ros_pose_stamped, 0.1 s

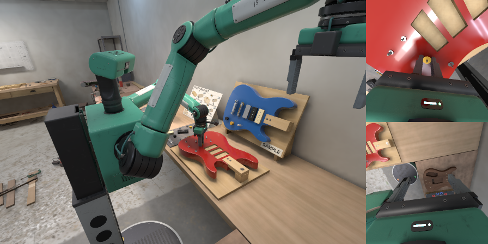R 387 -569 543, 0 0 -100, 0 -100 0, 110. L 504 38 82, 0 0 -100, -82 -57 0, 21. Base. Camera -19 -737 655, 42 81 -41, 87 -49 -6
right_pose: {position: {x: 0.3870, y: -0.5693, z: 0.5425}, orientation: {x: -1.000, y: 0.000, z: 0.001, w: 0.001}}
right_gripper: {position: 0.1100}
left_pose: {position: {x: 0.5042, y: 0.0378, z: 0.0815}, orientation: {x: 0.886, y: -0.464, z: 0.000, w: 0.002}}
left_gripper: {position: 0.0207}
base: {forward: 0.0000, left: 0.0000, turn_left: 0.000}

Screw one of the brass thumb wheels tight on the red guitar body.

right_pose: {position: {x: 0.3870, y: -0.5690, z: 0.5426}, orientation: {x: -1.000, y: 0.000, z: 0.001, w: 0.000}}
left_pose: {position: {x: 0.5048, y: 0.0382, z: 0.0828}, orientation: {x: 0.888, y: -0.460, z: 0.002, w: 0.000}}
left_gripper: {position: 0.0357}
base: {forward: -0.0001, left: 0.0000, turn_left: 0.000}
